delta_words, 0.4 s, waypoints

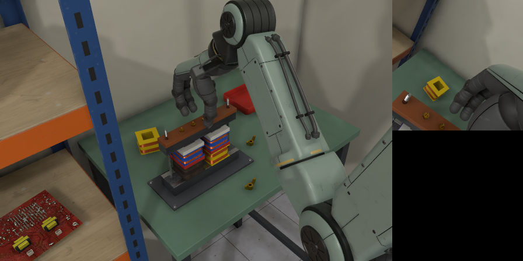R -23 466 664, 0 100 0, -61 0 79, 45, tips 20 24 149, 31 87 150, 8 88 150, -13 48 80. Base. Camera 1440, -3 61 79, 100 6 0

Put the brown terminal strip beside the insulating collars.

R left 1 down 19 tipaway 0 close 11t500506500i500494500m500494500r500500499 B500500500
